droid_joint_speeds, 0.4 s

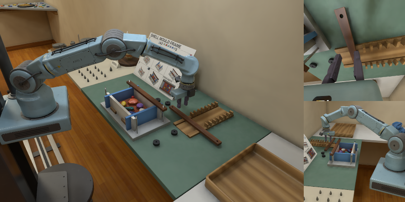R joints 22 64 10 52 -31 76 42, 717 -210 84, 0 0 -100, 97 23 0, 32. Torso joints 509. Base. Camera 265 -961 657, 29 78 -55, 94 -35 0

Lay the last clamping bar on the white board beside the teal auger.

[0.07, 0.38, -0.05, -0.58, -0.05, 0.24, -0.27, 0.55, 0.000, 0.000, 0.000, 0.000]
